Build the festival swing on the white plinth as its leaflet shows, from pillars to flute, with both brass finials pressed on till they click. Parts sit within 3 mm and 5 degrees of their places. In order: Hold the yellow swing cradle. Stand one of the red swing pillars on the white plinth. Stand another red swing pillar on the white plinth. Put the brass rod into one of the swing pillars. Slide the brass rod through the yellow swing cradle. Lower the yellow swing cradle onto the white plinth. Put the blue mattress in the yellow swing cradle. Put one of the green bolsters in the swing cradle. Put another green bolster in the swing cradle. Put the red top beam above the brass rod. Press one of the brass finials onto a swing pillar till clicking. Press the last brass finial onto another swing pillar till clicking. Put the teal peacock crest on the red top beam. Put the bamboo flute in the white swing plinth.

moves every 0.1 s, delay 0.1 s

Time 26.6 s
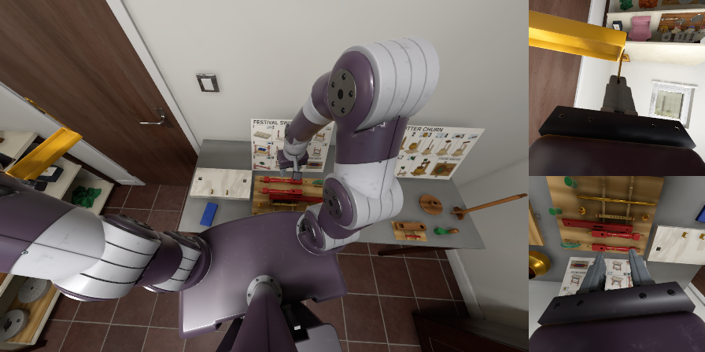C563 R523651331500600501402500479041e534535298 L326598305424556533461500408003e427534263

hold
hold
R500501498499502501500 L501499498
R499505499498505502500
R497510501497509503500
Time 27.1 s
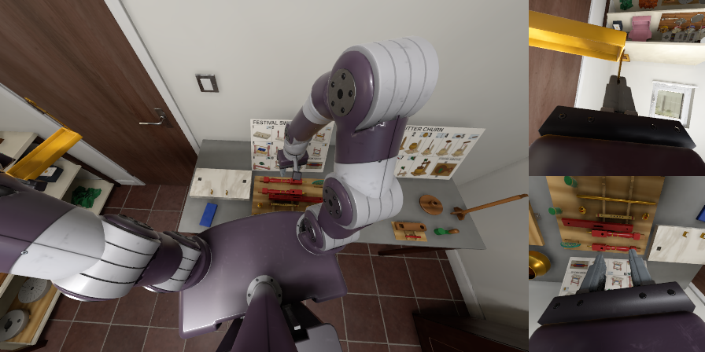C563 R523651331500600500402500480041e533535298 L326598305424556533461500408003e426534262

R495514502496513504500 L502498501
R494517502495516505500
R494519502494518505500
R493519501494518505500
R493518501494518506500
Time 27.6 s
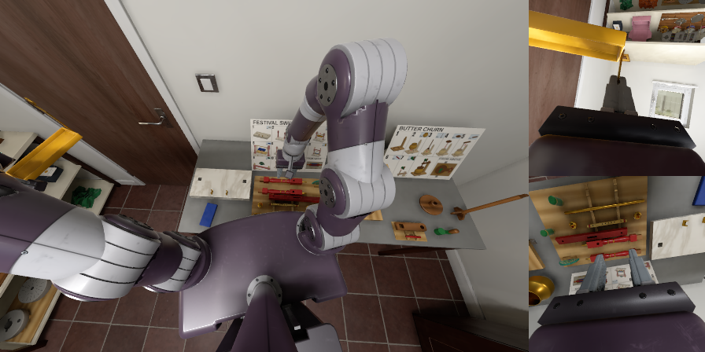C563 R519659332492599492400492504041e532540307 L326598305424556533461500408003e426534262

R493518502494518506500
R493518502494518506500
R493518502495518506500
R493518502495518506500
R493518502494518505500
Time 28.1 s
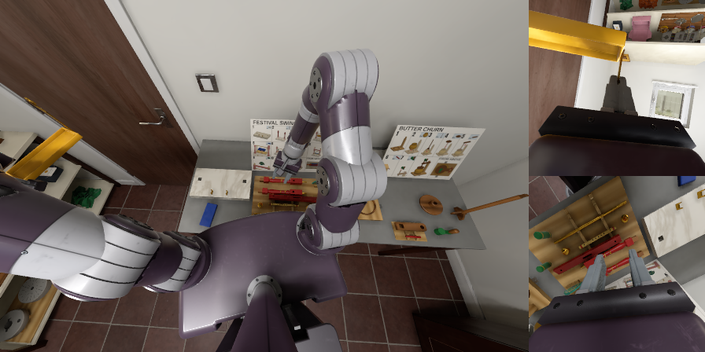C563 R515670333477596486410485540041e533551321 L326598305424556533461500408003e426534262

R492518503494518505500
R492518503495518506500
R493517503495519506500
R493517503495518506500
R493518503495518506500
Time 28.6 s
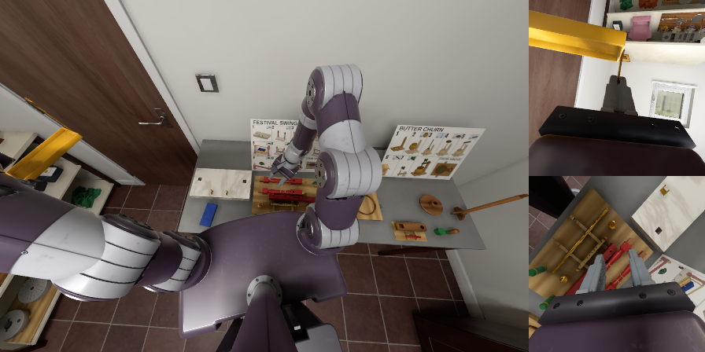C563 R510680335463592485430484569041e535562329 L326598305424556533461500408003e426534262

R493518503494518506500
R493517503494518506500
R492517504495518506500
R493518504495519505500
R493517503494518505500
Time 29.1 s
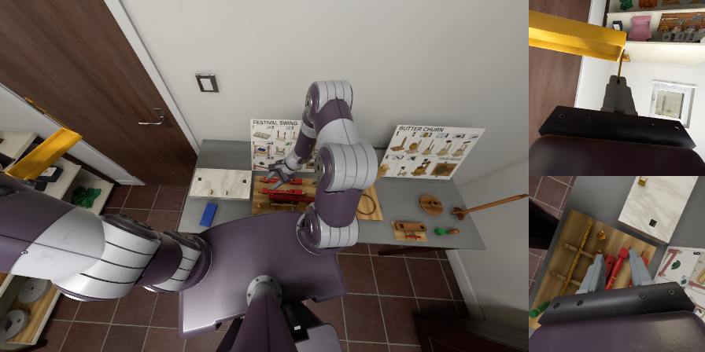C563 R506690337450586489458487590041e537574334 L326598305424556533461500408003e426534261

R493517503494518506500
R493517504495518506500
R494517504495518505500
R494516503495517505500
R495515503496515505500
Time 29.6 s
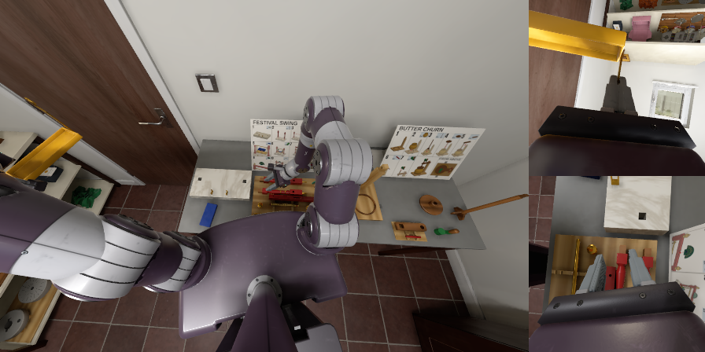C563 R502700340440580497489495599041e538587337 L326598305424556533461500408003e426534261

R496518503497512504500
R497522502497509503500
R499521500
R500517499500502500500
R501509499
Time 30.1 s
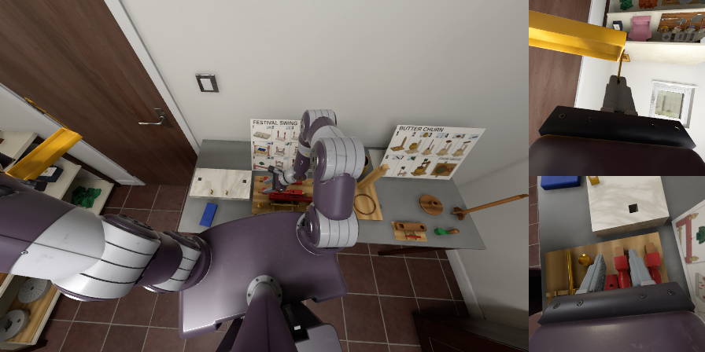C563 R500710341436577503505501600041e538597339 L326598305424556533461500408003e426534261

hold
hold
hold
R500506500501500500496
R499514502
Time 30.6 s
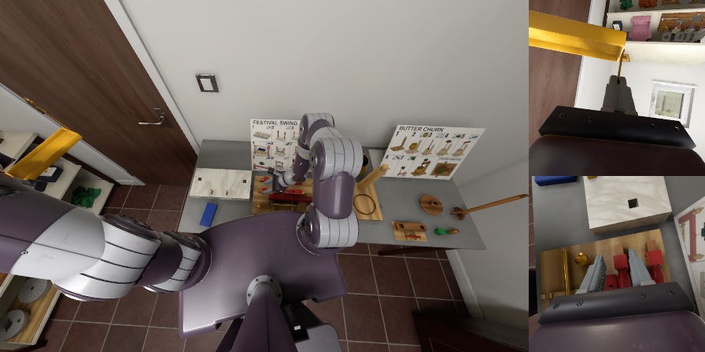C563 R500712341436577503506500600041e538599339 L326598305424556533461500408003e426534262

R499520501
R500522500
R501520499501500501500
R502515499
R502508499500500500500
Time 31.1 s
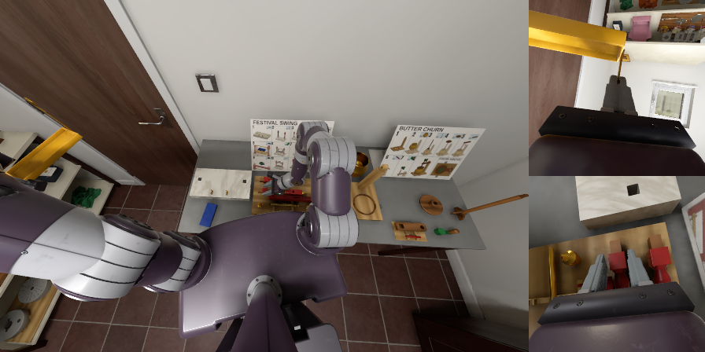C563 R499722342436576504506500600037e538609340 L326598305424556533461500408003e426534261

hold
hold
hold
hold
R501499499500500500463
hold
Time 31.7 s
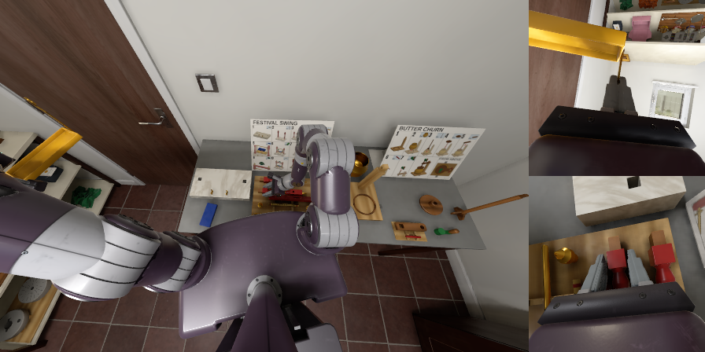C563 R499724342436576504506500600037e538612340 L326598305424556533461500408003e426534261

hold
hold
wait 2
R500493500
R500485500501500500500
R498476500502498500500
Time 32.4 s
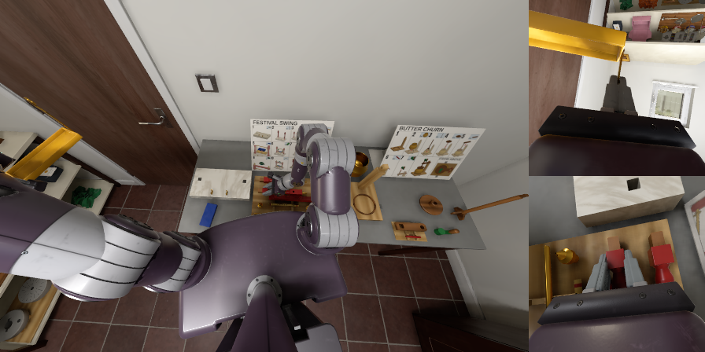C563 R499722342436576504506499600027e538609339 L326598305424556533461500408003e426534261

R495472500504495500500
R491478502507492500500
R488487502509490500500
R486493502511488501500
R484493503512486500500e486496498
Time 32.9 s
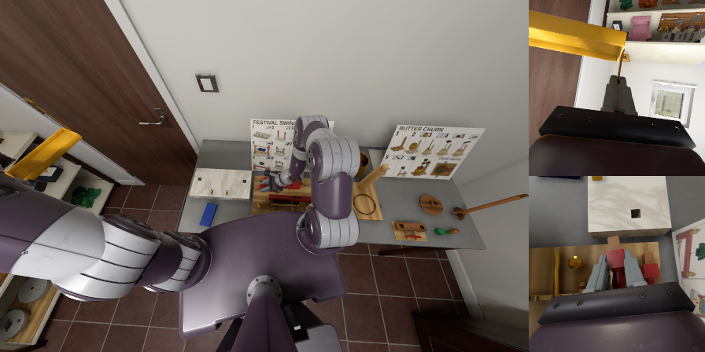C563 R495713343435576505494488599027e535600338 L326598305424556533461500408003e426534262

R483493503513486500500e485495498
R483493503513486500500
R484493502513486500500
R484492502513486500500
R484492503513486500500
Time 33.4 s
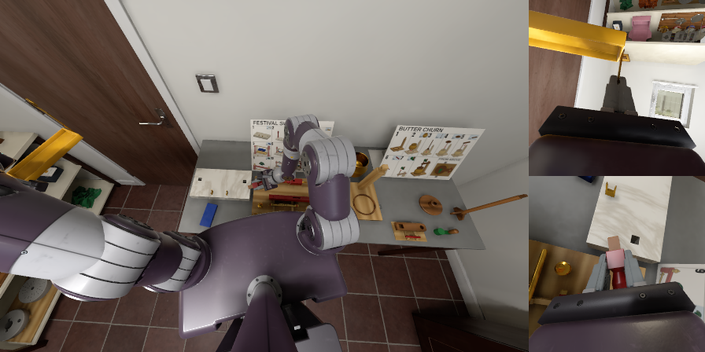C563 R484710345434575506467464587027e526598335 L326599305424556533461500408003e426534262

R483493503513486500500
R483493503513486500500
R483493503513486500500
R484493503513486500500
R484492503513486501500
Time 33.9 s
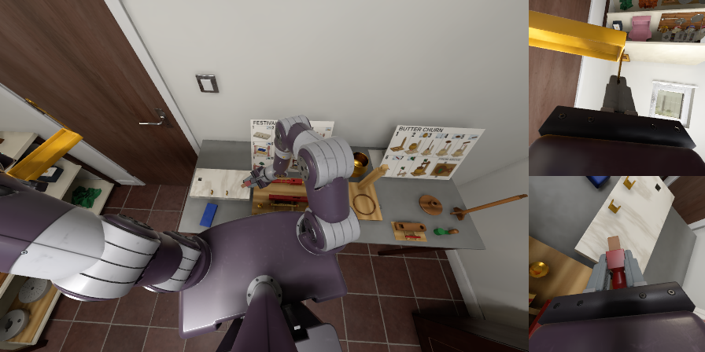C563 R475707346433574506447446565027e519596332 L326599305424556533461500408003e426534262

R484492503513486501500
R484493503513486500500
R484493502513486500500
R484492502513486500500
R483492503513486500500
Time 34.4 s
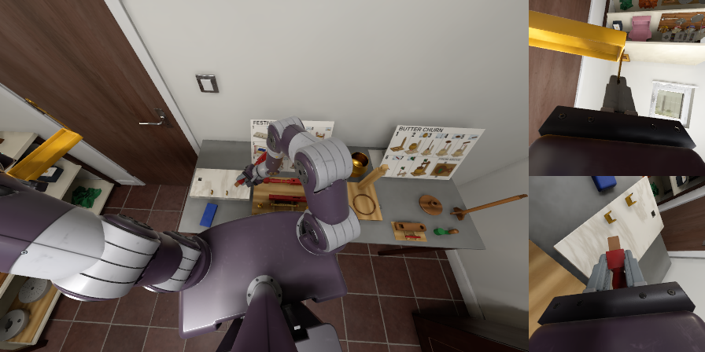C563 R467704348431572505435435538027e515595330 L326599305424556533461500408003e426534262

R483493503513486500500
R484494503513486500500
R484494503514486500500
R483494503514486500500
R482495502514486500500
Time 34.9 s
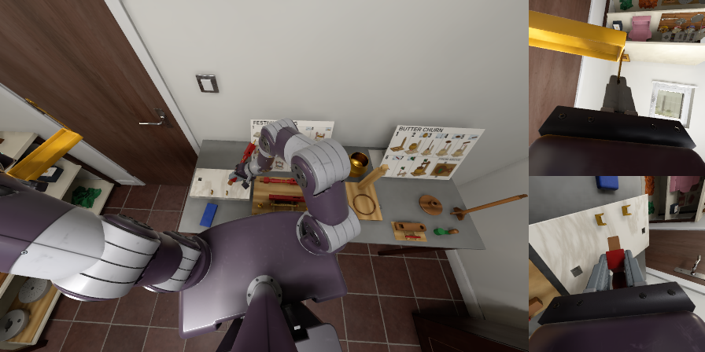C563 R456700350430571505429430500027e510595327 L326599305424556533461500408003e426534262

R482496503513487501500
R482496503513487501500
R482496504514487500500
R482497504515487500500
R482498503515487500500
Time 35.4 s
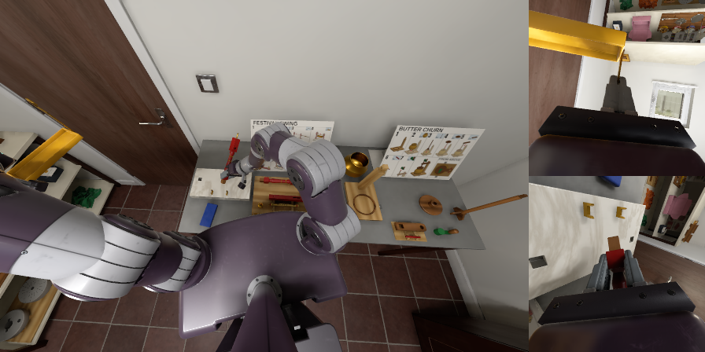C563 R446699352428570505433434466027e506597324 L326599305424556533461500408003e426534261

R481498503514487500500
R481498503514487500500
R481498503514487501500
R482498503514488501500
R481498504515488501500
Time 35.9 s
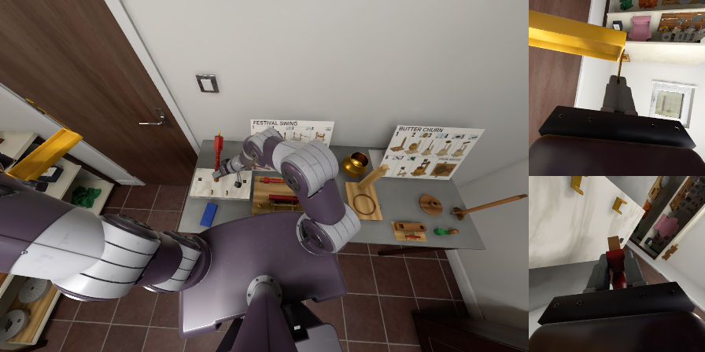C563 R435699354427568505446446436027e501601322 L326599305424556533461500408003e426534261

R481499503515487500500
R481498503515487500500
R482498503514487500500e490508499
R481498504514487501500e490507502
R481498503514487501500e491509500 Le501502500
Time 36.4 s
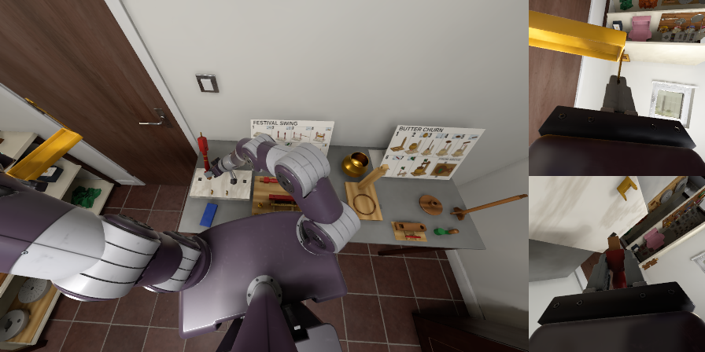C563 R424698356426567505464466413027e497605322 L326598305424556533461500408003e427534261

R481497503514488500500
R481497503514488500500
R482499503514487501500
R483499503513488501500
R486502503512490501500
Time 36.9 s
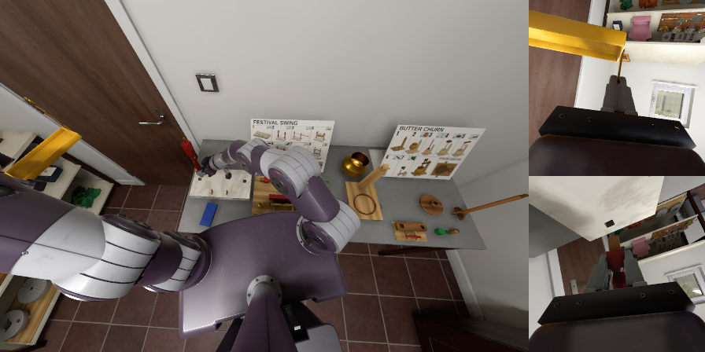C563 R414698357424565504486490402027e493611321 L326598305424556533461500408003e427534261

R489511502509493500500
R493521501507495500500
R497522500
R500516499501499501500
R502508499
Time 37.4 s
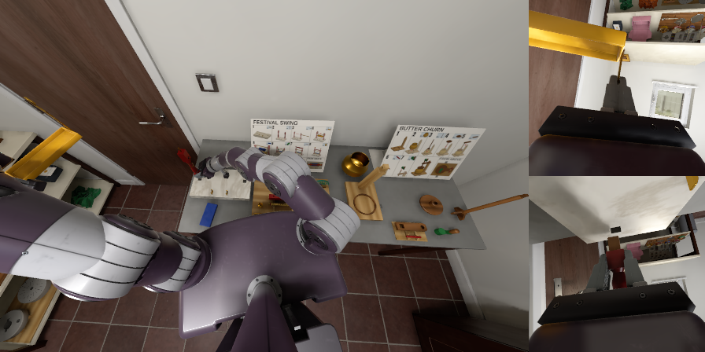C563 R410706358424565504495500400027e491622321 L326598305424556533461500408003e427534261

hold
hold
hold
R498500497500500501500
R495502496
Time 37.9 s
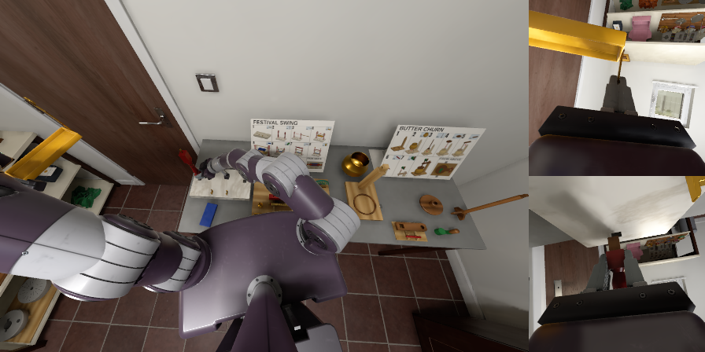C563 R409707358424564504495500400027e491623321 L326598305424556533461500408003e427534261

R497504496500500501500
R500506498
R501508499
R502509499
R501508499
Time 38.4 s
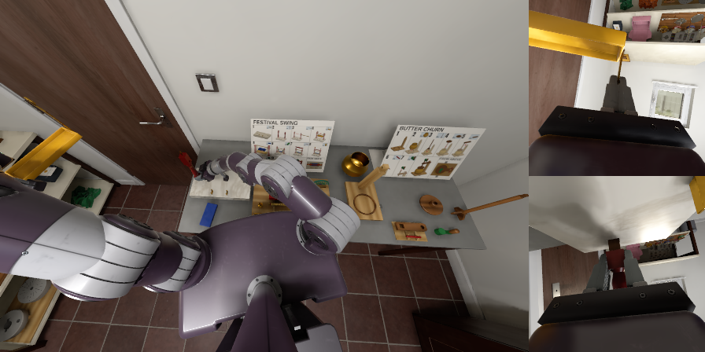C563 R408712357423564503495499400027e491628321 L326598305424556533461500408003e427534261

R501508499
R501507499
R502505499
hold
hold
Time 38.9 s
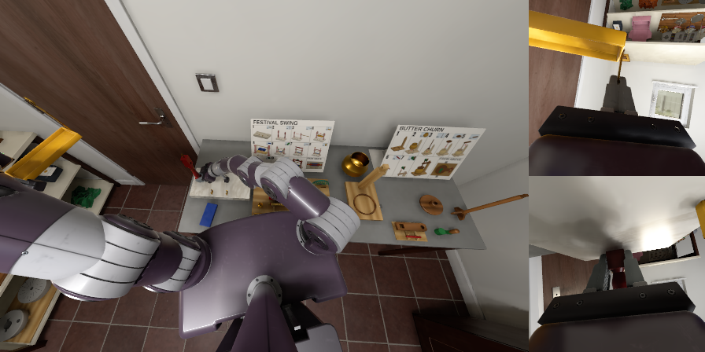C563 R408715357423564504495499400027e491632320 L326598305424556533461500408003e427534261

hold
R501499499500500500517
hold
hold
hold
R504497499
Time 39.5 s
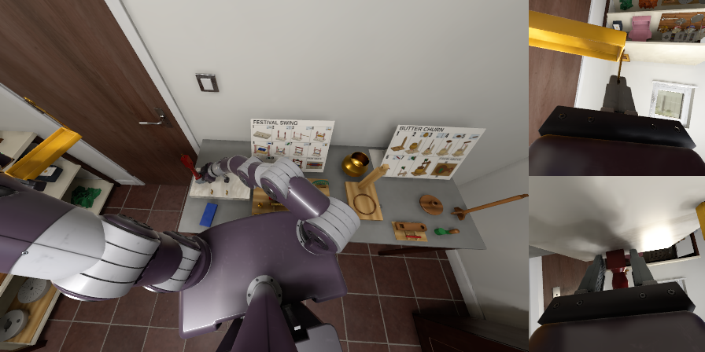C563 R408715357423564504495499400044e491632320 L326598305424556533461500408003e427534261

R510494499
R519489498
R528484498
R531483498497502500500
R530486498492506501500
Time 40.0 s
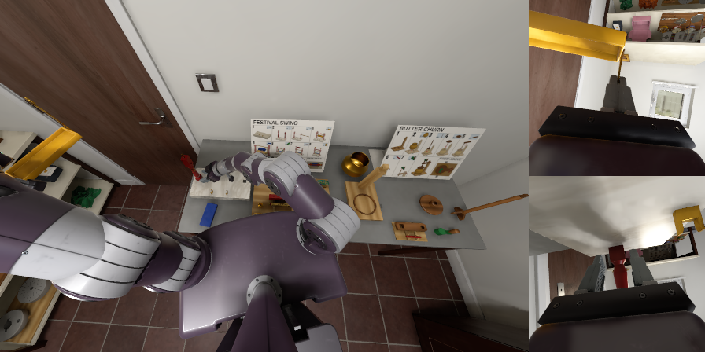C563 R418710357423564504493498400044e496623320 L326598305424556533461500408003e427534261

R527491498488509501500
R523496499486511500500
R520498500485513500500e505489507
R519499500485513500500e504489507 Le498497501
R519498499485512500500
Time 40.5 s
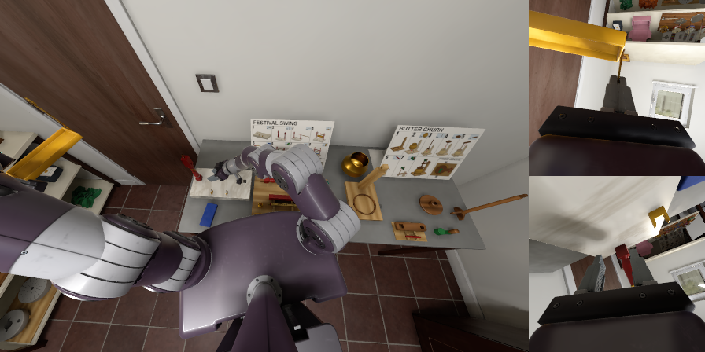C563 R430709357423564504473475407044e501616323 L326599305424556533461500408003e426534262

R519498499485512500500
R519497499486513501500
R519498499486513501500
R519498500485513500500
R519499500485513500500
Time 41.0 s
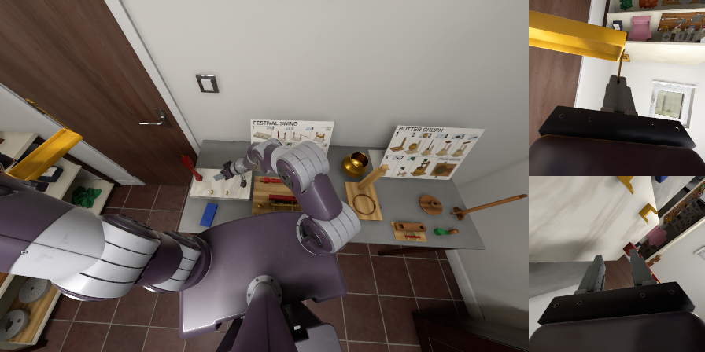C563 R438708357424565505456454423044e504613324 L326599305424556533461500408003e426534262

R519498500485512500500
R519499499485512500500
R519498500486512501500
R519498499486513501500
R519498499485513500500
